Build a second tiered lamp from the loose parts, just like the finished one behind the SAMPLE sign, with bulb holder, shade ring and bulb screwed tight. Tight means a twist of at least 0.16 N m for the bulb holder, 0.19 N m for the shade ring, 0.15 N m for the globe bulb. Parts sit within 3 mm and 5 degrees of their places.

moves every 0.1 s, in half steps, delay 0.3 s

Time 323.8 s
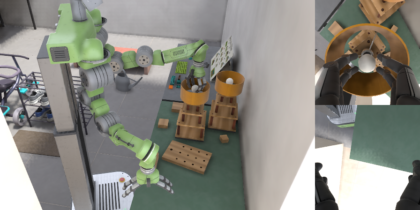C536 R491752435500600500600500508126t519399627i518602629m482602629r482398629e444705494 L560720596500600500574500432044t518530647i518470646m482470646r482530647e484673600

L498498501500394500500
L497498503500394500500
L496498501500394500500
L496500501500394500500
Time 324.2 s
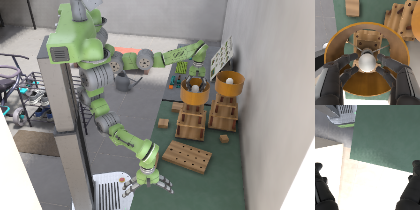C536 R491752435500600500600500508126t519399627i518602629m482602629r482398629e444705494 L559721596500600500600500503044t518530647i518470646m482470646r482530647e485677600

L498500501500394500500e502504501
L499498502500392500500
L497498503500394500500e504500501
L496500501500392500500e502502499
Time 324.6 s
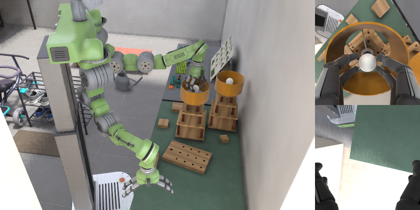C536 R491752435500600500600500508126t519399627i518602629m482602629r482398629e444705494 L559721596500600500563500578044t518530647i518470646m482470646r482530647e486680599

L496498501499394498500e502498499
L499498502499394498500e502498499
L497498503500394500500e502496501
L496498501498392501500
